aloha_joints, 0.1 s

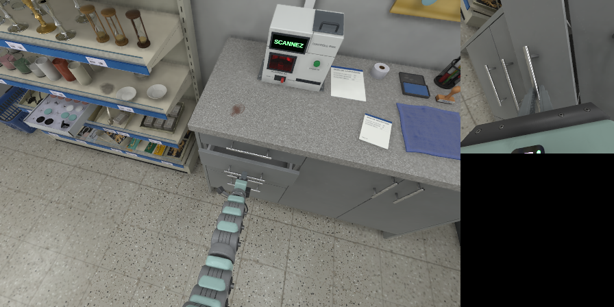R joints -49 0 3 18 1 -5 -84, 526 394 651, 60 61 -52, 37 36 86, 12. Torso joints 291. Base. Head 60 60. Camera 253 58 1603, 25 43 -87, 87 -50 0
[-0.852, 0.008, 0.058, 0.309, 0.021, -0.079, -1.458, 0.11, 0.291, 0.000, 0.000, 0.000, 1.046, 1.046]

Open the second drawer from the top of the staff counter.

[-0.830, -0.034, 0.046, 0.342, -0.009, -0.074, -1.457, 0.00, 0.292, 0.000, 0.000, 0.000, 1.047, 1.046]
